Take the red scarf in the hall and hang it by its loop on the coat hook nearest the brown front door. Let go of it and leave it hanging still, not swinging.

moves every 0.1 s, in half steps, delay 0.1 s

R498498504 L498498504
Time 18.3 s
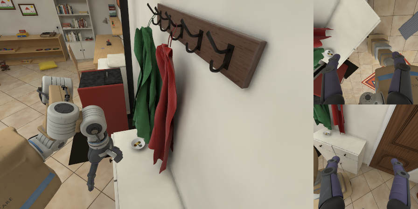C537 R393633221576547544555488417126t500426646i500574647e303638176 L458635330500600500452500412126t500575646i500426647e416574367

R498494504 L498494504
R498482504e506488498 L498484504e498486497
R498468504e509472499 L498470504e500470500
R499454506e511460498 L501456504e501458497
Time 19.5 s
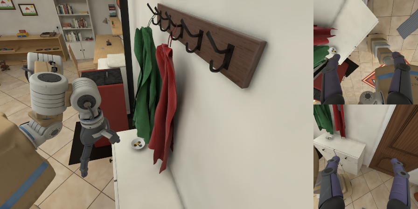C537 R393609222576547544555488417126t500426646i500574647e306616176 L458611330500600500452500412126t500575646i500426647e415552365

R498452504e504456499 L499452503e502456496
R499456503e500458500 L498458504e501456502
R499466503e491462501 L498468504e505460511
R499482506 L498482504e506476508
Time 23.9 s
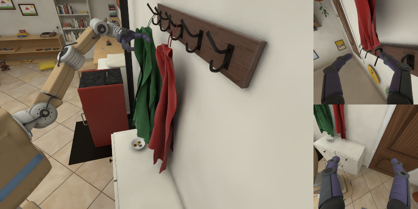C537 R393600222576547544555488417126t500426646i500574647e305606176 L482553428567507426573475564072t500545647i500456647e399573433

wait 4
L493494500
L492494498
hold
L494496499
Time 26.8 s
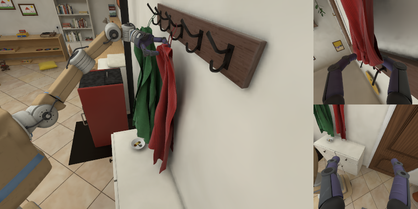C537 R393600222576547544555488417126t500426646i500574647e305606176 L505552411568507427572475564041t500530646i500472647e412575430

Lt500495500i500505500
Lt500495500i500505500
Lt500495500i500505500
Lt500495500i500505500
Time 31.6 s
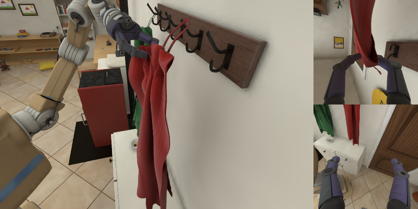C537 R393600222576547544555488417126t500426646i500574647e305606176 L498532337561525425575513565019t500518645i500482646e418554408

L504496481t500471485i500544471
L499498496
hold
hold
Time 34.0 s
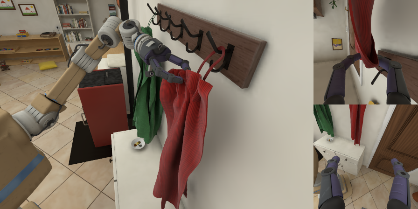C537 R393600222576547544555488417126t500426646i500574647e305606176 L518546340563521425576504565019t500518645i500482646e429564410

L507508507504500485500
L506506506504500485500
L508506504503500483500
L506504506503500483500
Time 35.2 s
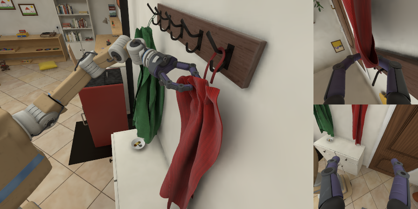C537 R393600222576547544555488417126t500426646i500574647e305606176 L525551343568507427573477565019t500518645i500482646e430572416

hold
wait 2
L494496499
hold
L494496499
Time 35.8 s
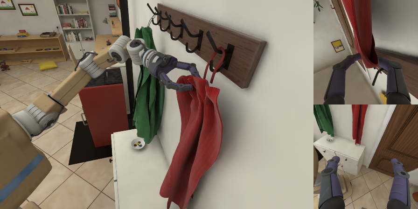C537 R393600222576547544555488417126t500426646i500574647e305606176 L525551343568507427573477565019t500518645i500482646e430572416

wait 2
Lt500478491i500536480
Lt500492497i500514495
Lt500501500i500499500
Lt500503500i500497500
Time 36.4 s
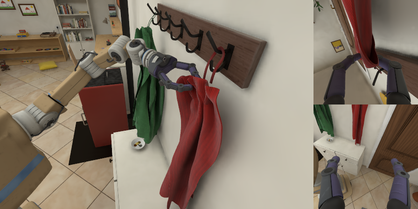C537 R393600222576547544555488417126t500426646i500574647e305606176 L524551343568507427573477565021t500519645i500481646e430572416

Lt500505500i500496500
Lt500516501i500486500
Lt500514501i500486500
Lt500510501i500490500
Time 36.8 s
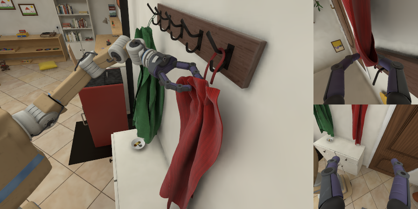C537 R393600222576547544555488417126t500426646i500574647e305606176 L524551343568507427573477565039t500529646i500473647e430572416

hold
hold
L495498503t500506500i500494500
L484498513t500511500i500488500
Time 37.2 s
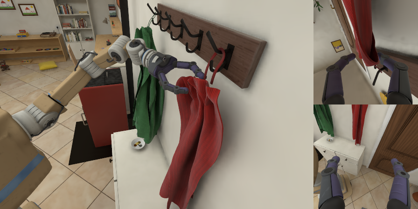C537 R393600222576547544555488417126t500426646i500574647e305606176 L524551343568507427573477565052t500535646i500466647e430572416

L474498527
L464498540
L460498548e484526530
L454500550t500501500e481528532
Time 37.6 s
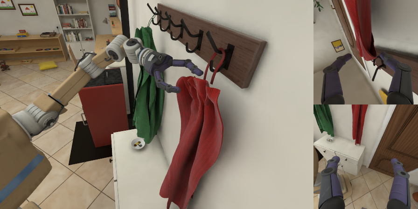C537 R393600222576547544555488417126t500426646i500574647e305606176 L519551349568507427573477565074t500545646i500455647e427576422

L450502548e481532532
L441504542e482536531
L431506537501500502500e484544530
L423508529
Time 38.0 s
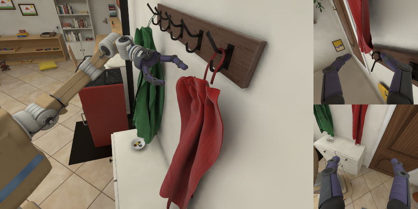C537 R393600222576547544555488417126t500426646i500574647e305607176 L509552358568507427572477565075t500546646i500455647e423585429

L418510526
L424510519
L436510516
L453506512
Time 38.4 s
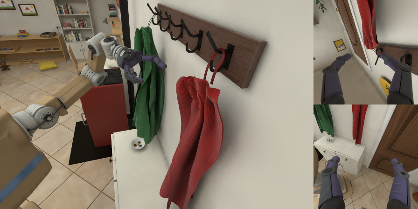C537 R393600222576547544555488417126t500426646i500574647e305607176 L494555363568507427572477565075t500546646i500455647e421595433

L467502508
L481500503
hold
hold
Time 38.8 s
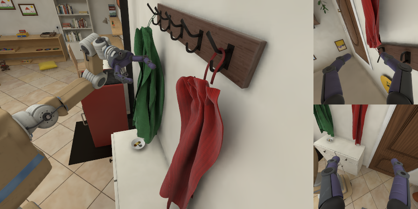C537 R393600222576547544555488417126t500426646i500574647e305607176 L488556365568507427573477565075t500546646i500455647e421597434

hold
hold
hold
hold
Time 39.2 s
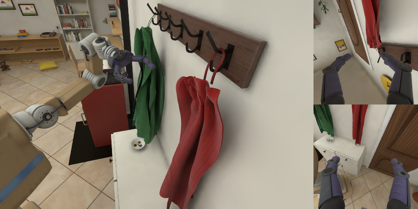C537 R393600222576547544555488417126t500426646i500574647e305607176 L488556365568508427573477565075t500546646i500455647e421597434

hold
hold
hold
hold
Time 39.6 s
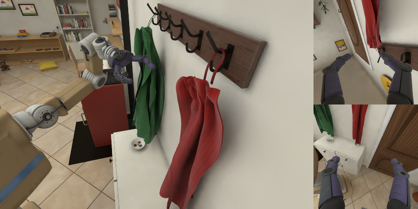C537 R393600222576547544555488417126t500426646i500574647e305607176 L488556365568508427573477565075t500546646i500455647e421597434

done
